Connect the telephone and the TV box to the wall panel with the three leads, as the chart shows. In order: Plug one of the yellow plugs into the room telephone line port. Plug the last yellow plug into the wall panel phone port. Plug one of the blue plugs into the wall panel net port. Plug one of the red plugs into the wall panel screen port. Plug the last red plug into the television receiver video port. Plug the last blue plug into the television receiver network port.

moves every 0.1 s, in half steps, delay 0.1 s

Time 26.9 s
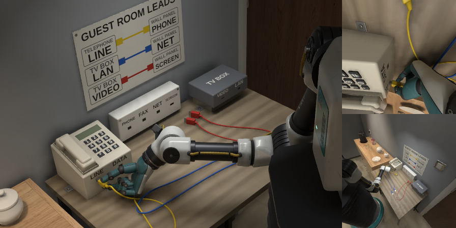C535 R431753536401502483503600494000t512537624i517559626m506545562r490543556l478541551e555719522

Rt505525489i504474488
Rt506526488i502471486
R494492502
hold
hold
R497494497t504513495i503485494
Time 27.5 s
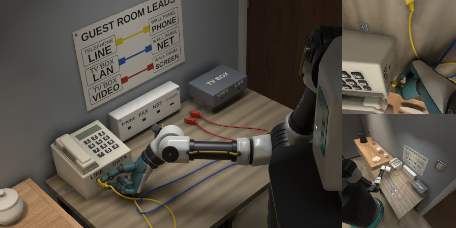C535 R431753537401502483503600494000t511538623i516559626m506545562r490543556l478541551e554719522

R500494494t500499500i500499500
R505494488t500498500i500502500
R509494481502500499500t500496500i499504500
R513496475502500499500
R514496477504500499500
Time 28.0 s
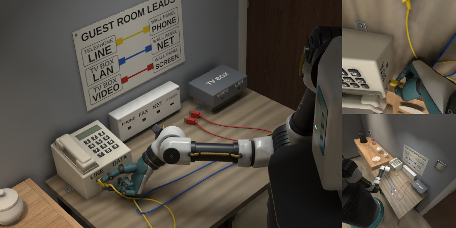C535 R432752534401502483503600495005t511534623i516564626m506545562r490543556l478541551e556720520

R510498484t501498501i499500500m500498503r500498502l500499501
Rt501498500r500498503
R501498498t502498500m500499505r500497504l500500503
Rt503504500i501492499m500501510r500499509l501498508
Rt503503501
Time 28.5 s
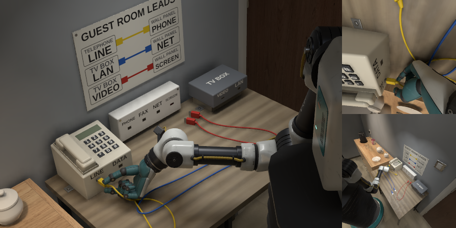C535 R433752533401503483503600496005t513533624i515562626m507543569r490540562l478540555e557721518

Rt502503501i501493500
Rt501503501i500500499r500500501
Rt500505500i500501499
Rt500506499
Rt500506499
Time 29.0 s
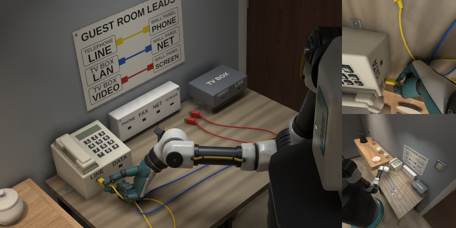C535 R433752532401503483503600496000t515539625i516560625m506544575r490540566l479539560e557721518

Rt500504500
Rt501505499i501494499m500499499r500500499l500501499
Rt501508497i501491498m500500497r500500497l501500497
Rt501508497i501490498l501501497
R496496501t501508497i501491497m500500497r500500497
